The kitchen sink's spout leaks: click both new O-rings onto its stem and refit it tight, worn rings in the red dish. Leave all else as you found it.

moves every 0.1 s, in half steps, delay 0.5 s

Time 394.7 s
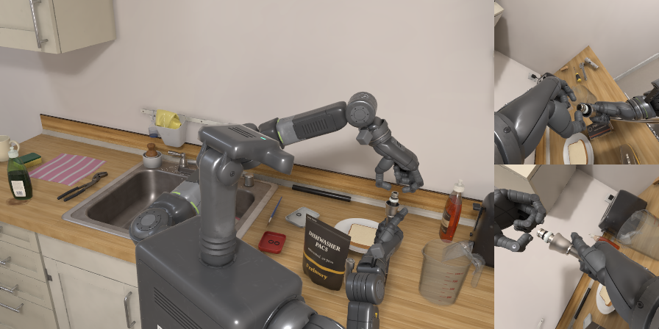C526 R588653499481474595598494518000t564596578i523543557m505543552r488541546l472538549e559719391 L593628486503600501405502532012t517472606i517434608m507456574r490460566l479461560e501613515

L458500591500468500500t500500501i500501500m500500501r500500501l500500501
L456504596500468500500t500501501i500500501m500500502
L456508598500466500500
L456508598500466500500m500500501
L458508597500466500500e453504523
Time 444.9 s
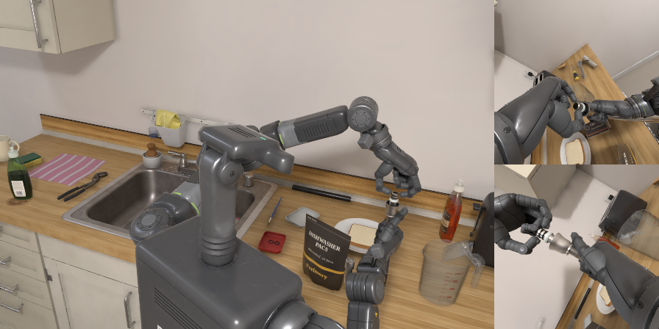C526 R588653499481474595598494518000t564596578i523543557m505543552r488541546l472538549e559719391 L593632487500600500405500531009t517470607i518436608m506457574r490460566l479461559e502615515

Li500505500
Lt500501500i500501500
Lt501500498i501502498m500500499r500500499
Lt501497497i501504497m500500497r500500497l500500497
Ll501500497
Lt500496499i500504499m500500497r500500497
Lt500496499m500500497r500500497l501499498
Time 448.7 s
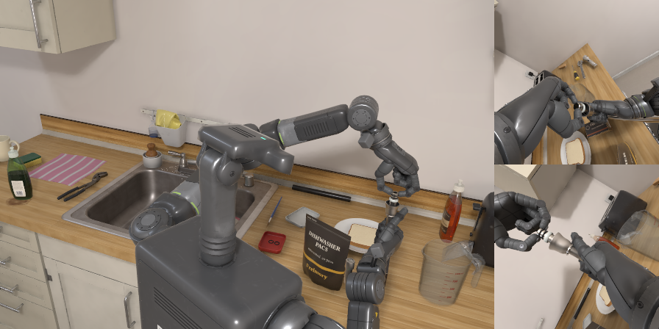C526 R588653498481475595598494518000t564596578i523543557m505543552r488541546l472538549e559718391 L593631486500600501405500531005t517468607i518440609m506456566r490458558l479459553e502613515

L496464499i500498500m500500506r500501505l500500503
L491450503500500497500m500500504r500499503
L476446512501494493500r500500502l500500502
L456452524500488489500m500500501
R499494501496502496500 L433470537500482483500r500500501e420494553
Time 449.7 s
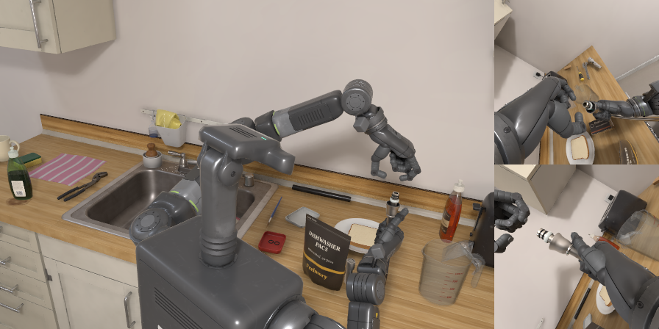C526 R588653498481474595598494518000t564596578i523543557m505543552r488541546l472538549e559718391 L589620489504600501404504527016t517475607i517431608m506457573r490460565l478460558e498609516

R530466516465516456500e588438512 L406506550500474477500l501500501
R531466517464516454500e582432515 L405508551500474477500
R531468517464516454500e573428515 L405508551500474477500
R528468517464516454500e565428515 L405510551500472477500
R528468517464516454500e556428518 L413508546502474479500
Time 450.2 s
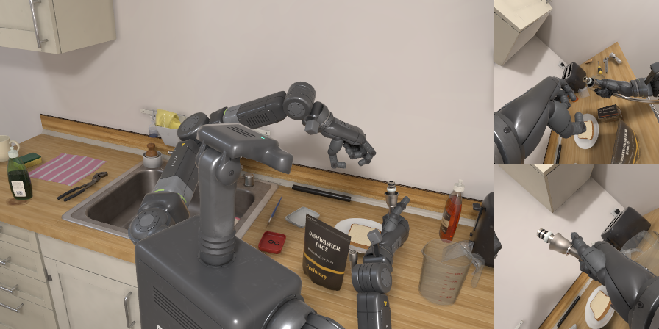C526 R592650501485493599596476513000t564596578i523543557m505543552r488541546l472538549e573712392 L566620503525597505403525504016t517475607i517431608m506457574r490460566l478461559e467613531

R527468516465516453500e549430519 L427506537502478482500
R530470516467516454500e541430519 L449504528499486487500
R531470517465516456500e535430522 L467500518500490492500
R529470519465516456500e529432522 L486498505
R528472517465516456500e525436523
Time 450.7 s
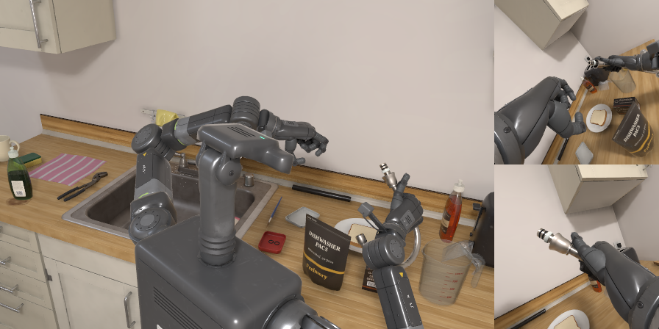C526 R601643506504526596580442512000t564596578i523543557m505543552r488541546l472538549e592694396 L542622517543589513413545481016t517475607i517431608m506457574r490460566l479461560e434624534

R525474517468514459500e518442521 L500498497
R521478513472512466500e513452519
R514482509481508474500e508464511
R508488503487506484500e504478507
Re503488503
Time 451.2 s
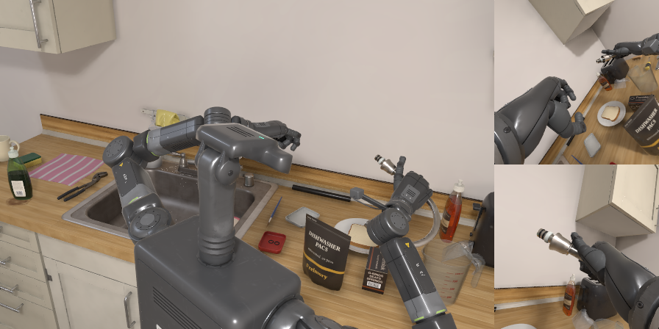C526 R610637511533546582553419524000t564596578i523543557m505543552r488541546l472538549e602677401 L530624524551584520422555471016t517475607i517431608m506457574r490460566l479461560e418630530

R500496497
hold
hold
hold
hold
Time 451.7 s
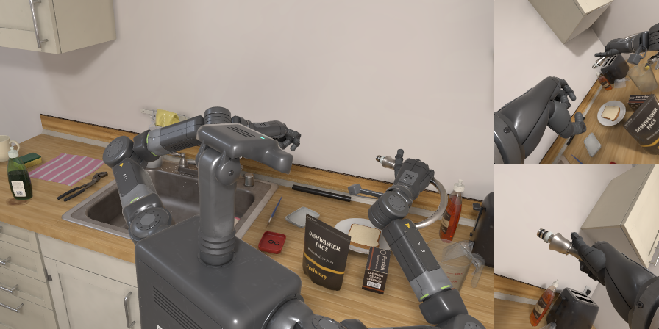C526 R616632515554550568532413538000t564596578i523543557m505543552r488541546l472538549e605666405 L530624525551584520421554471016t517475607i517431608m506457574r490460566l479461560e418630530

R500496494 L501496496
R501496493 L503496494
hold
L500498494
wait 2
B500501500
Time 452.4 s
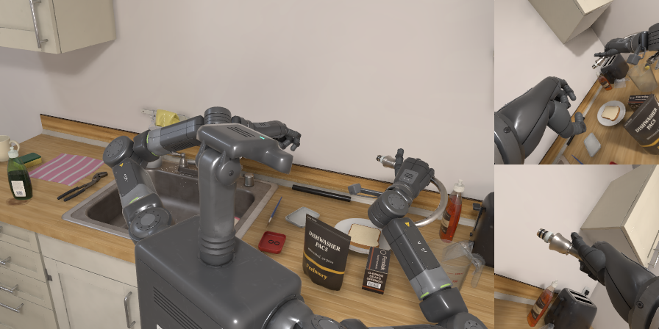C526 R616632515555550567532413538000t564596578i523543557m505543552r488541546l472538549e606666406 L530624524551584520421554471016t517475607i517431608m506457574r490460566l479461560e419630530

B500505502
B499510504
B498516505
B498521507
B497527509
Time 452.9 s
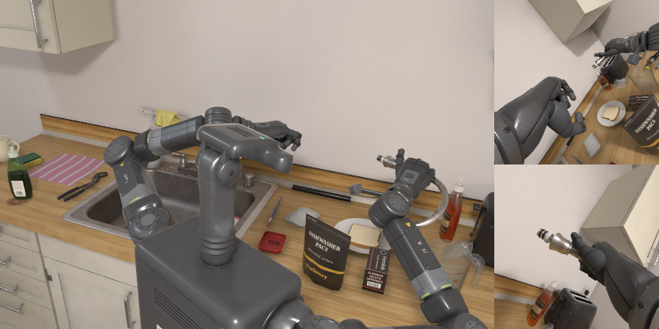C526 R616632514555550567532413538000t564596578i523543557m505543552r488541546l472538549e606666405 L531624524551584520421554471016t517475607i517431608m506457574r490460566l479461560e419630530

B497532511
B496537512
B496541513
B495545515
B495548516
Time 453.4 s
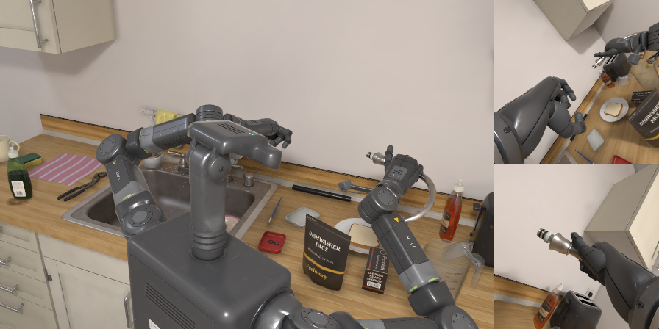C526 R609632521553550569531413539000t564596578i523543557m505543552r488541546l472538549e601666411 L523623529550584521422554469016t517475607i517431608m506457574r490460566l479461560e412630533

B495552518
B494556519
B494558520
B494561520
B493563521
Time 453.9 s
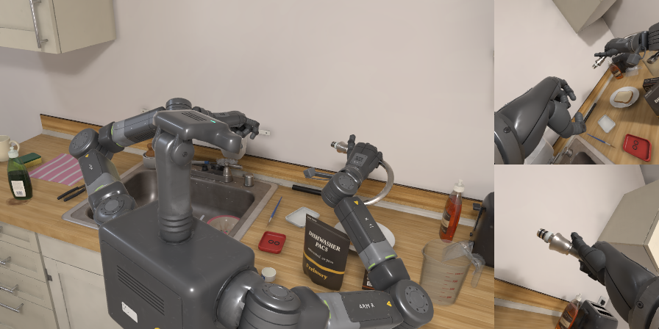C526 R586632540550550571529413540000t564596578i523543557m505543552r488541546l472538549e585666429 L500624544549584523423554466016t517475607i517431608m506457574r490460566l479461560e391630541

B493565521
B493565522
B493566522
B492566522
B492567522
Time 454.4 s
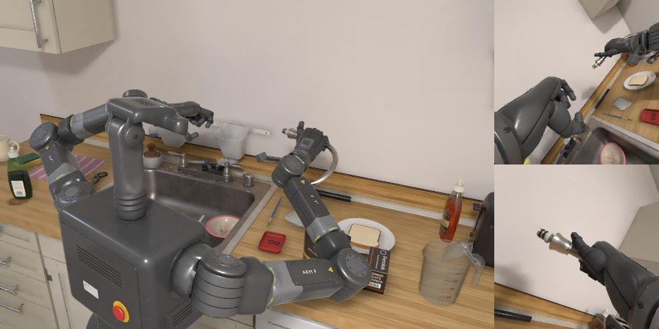C526 R552632566545550574526413542000t564596578i523543557m505543552r488541546l472538549e560666454 L466623564547584527426554460016t517475607i517431608m506457574r490460566l479461560e358630553

B493564522
B493564522
B493562521
B494560519
L503496494500500500500 B494557519
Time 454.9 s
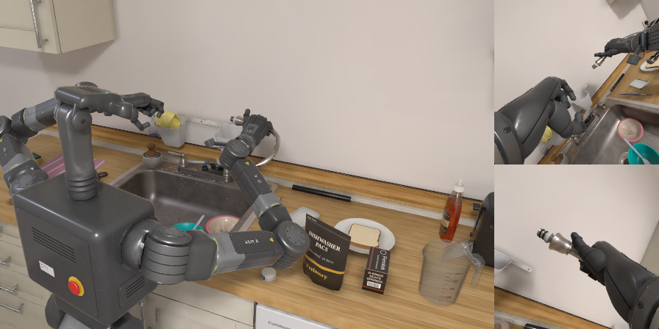C526 R511632592539550578523413544000t564596578i523543557m505543552r488541546l472538549e528666481 L425624583545584530430554454016t517475607i517431608m506457574r490460566l479461560e319630563

B494555518
B494552518
B495548516
L501498496 B496544515
B496539513
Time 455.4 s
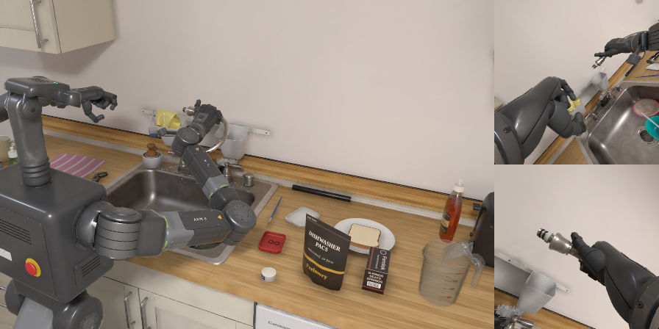C526 R470632613533550580519413546000t564596578i523543557m505543552r488541546l472538549e495666504 L385624598543584534433554449016t517475607i517431608m506457574r490460566l479461560e281630569

B496535512
B497530510
B498525508
B498520506
B499514505
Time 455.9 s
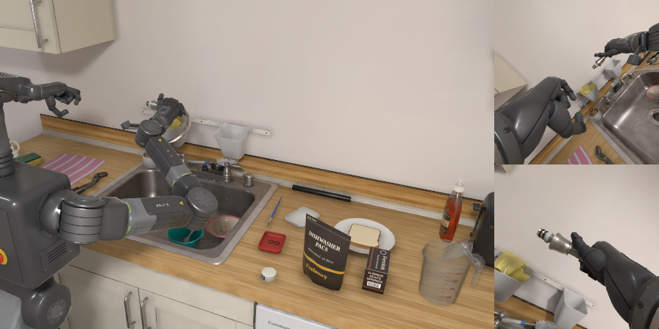C526 R439632627528550582516413547000t564596578i523543557m505543552r488541546l472538549e468666521 L356623606541584536437554445016t517475607i517431608m506457574r490460566l479461560e250630573

B499508503
B500503501
hold
hold
hold
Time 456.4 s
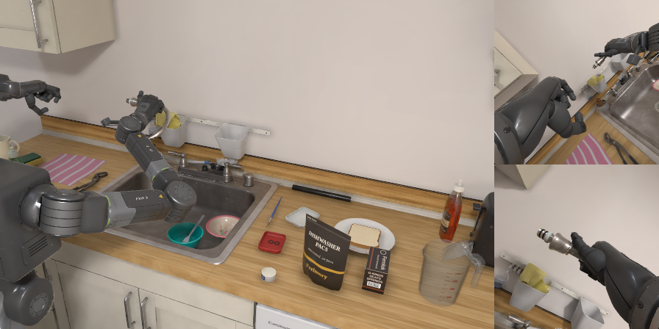C526 R419632635525550583515413547000t564596578i523543557m505543552r488541546l472538549e452666529 L336624611539584537439554443016t517475607i517431608m506457574r490460566l479461560e232630573

hold
R504494496496500496500
R513492493492500489500
R526490492485500479500
R534488492478500469500
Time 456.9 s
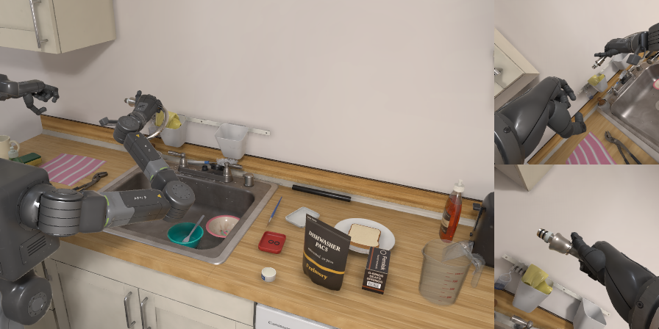C526 R418632635524550583515413547000t564596578i523543557m505543552r488541546l472538549e450666530 L335623611539584538439554443016t517475607i517431608m506457574r490460566l479461560e230630574

R544484491474502459500
R545484489468502453500
R548482489467500452500e529432478
R548482489467500452500e523432480
R551484489468500450500e519438479
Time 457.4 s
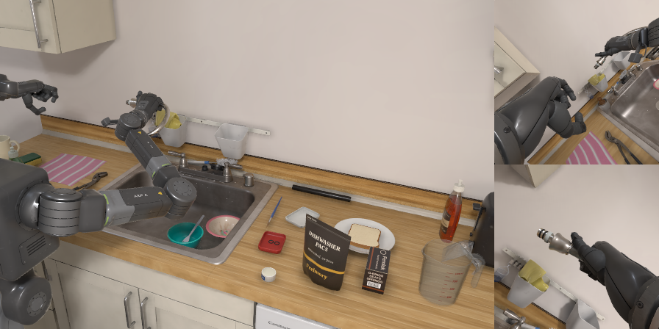C526 R421631635530552580505416554000t564596578i523543557m505543552r488541546l472538549e452662530 L335624611539584538439554443016t517475607i517431608m506457574r490460566l479461560e230630573

R551486489468502450500e511446486
R548484489467502452500e507446487
R548488489467502452500e504454490
R548482489467500452500e503450489
R548488489467500452500
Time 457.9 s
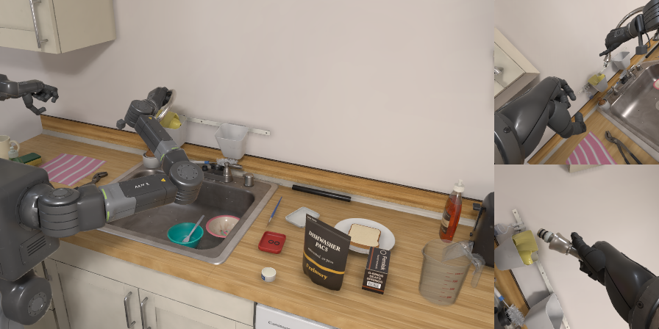C526 R433628633552554566476435572000t564596578i523543558m505543552r488541546l472538549e459647525 L335623611539584538439554443016t517475607i517431608m506457574r490460566l479461560e230630573

R543484489471500456500 L501496496
R537490489475502463500
R528492492481502474500
R517494495487500484500
R507494496
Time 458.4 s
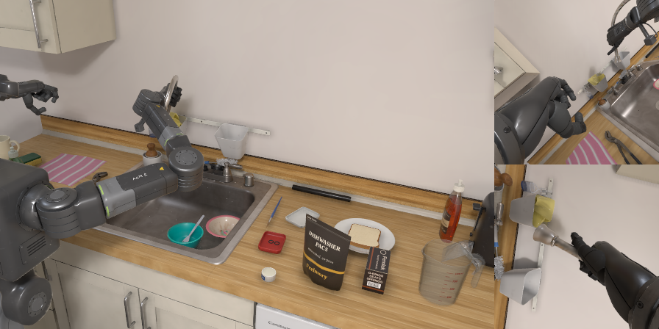C526 R448625630577540550455478586000t564596579i523543558m505543552r488541546l472538549e461634522 L335623611539584538439554443016t517475607i517431608m506457574r490460566l479461560e230630573

hold
hold
hold
hold
R500506497e500516506 L500506497e503516506
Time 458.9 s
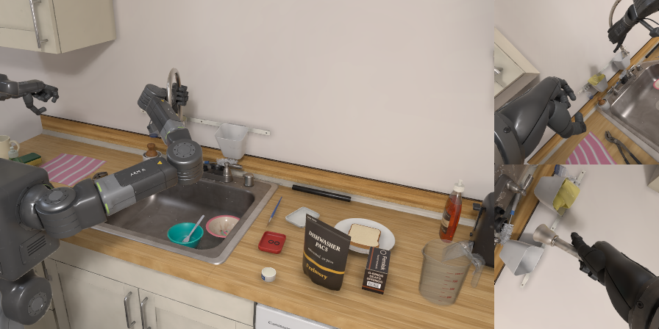C526 R456623629585526545453504588000t564596579i523543558m505543552r488541546l472538549e461628520 L335623611539584538439554443016t517475607i517431608m506457574r490460566l479461560e230630573

R499520499e500542511 L501518499e508536514
R499534499497502500500e501562516 L501534499e510554519
R500544500e503574517 L500544500e510564519
R500554500e504582516 L500554500499500501500e508572517
R499556499e505580514 L501556499e510570519
R500550497e504574513 L501552499e508566517
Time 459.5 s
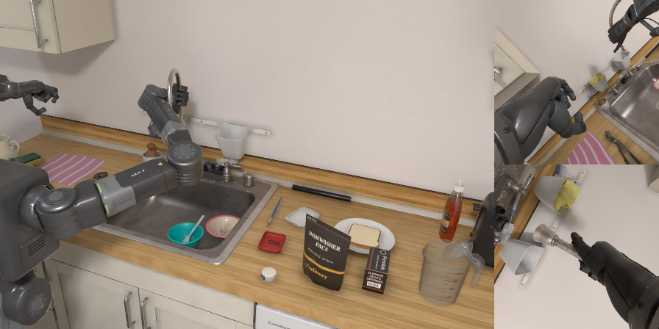C526 R456624629586526545453505588000t564596579i523543558m505543552r488541546l472538549e461629520 L335625611539584538439554443016t517475607i517431608m506457574r490460566l479461560e230631574

R500540497e504562513 L500540497e508556514
R500536497e504558513 L500538497e507554516
R500538497e505560514 L500540497e508556517
R500542497499500501500e504564516 L501544499e510560519
R499542499e504560516 L501540499e510556519
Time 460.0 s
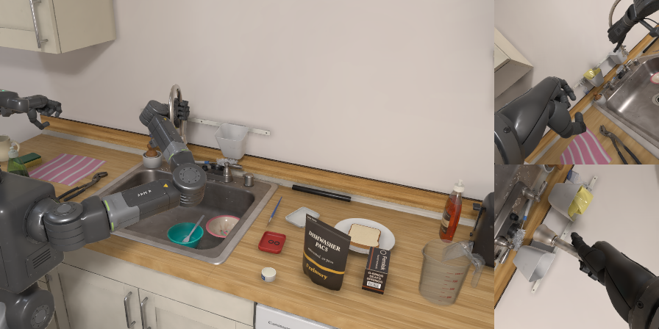C526 R456638629586526544453506588000t564596579i523543558m505543552r488541546l472538549e462648524 L335638612539584537438553442016t517475607i517431608m506457574r490460566l479461560e232647578

R499540496e504558516 L500540497e510554519
R497538494e505560517 L499540496e510556519
R499536496e503564520 L500540494e514560523
R499532496e503560520 L500534494e515556524
R499522493500502500500e501554521 L500526494e518550527
